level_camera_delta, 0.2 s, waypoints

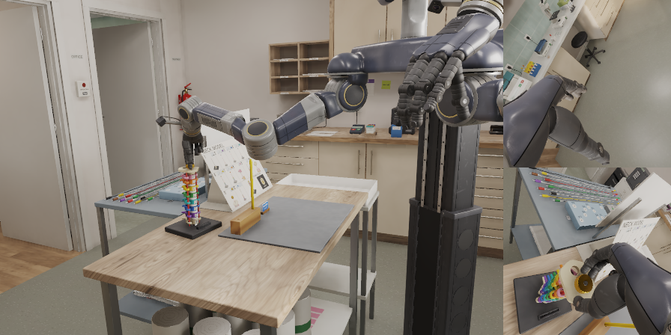R -238 309 1430, 0 100 -1, -18 1 98, 38, tips 15 20 124, 24 73 125, 6 73 125, -10 41 66, -21 39 60. L 259 66 576, 0 100 0, 92 0 40, 96, tips 15 12 123, 21 -106 124, 4 -106 125, -13 -107 122, -28 -104 102. Base. Camera 565, -1 23 97, 100 4 0

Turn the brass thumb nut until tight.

R501499502501452500501t500500500i501500500m500499500r500500499l500500500 L500500500500500500500 B500500500
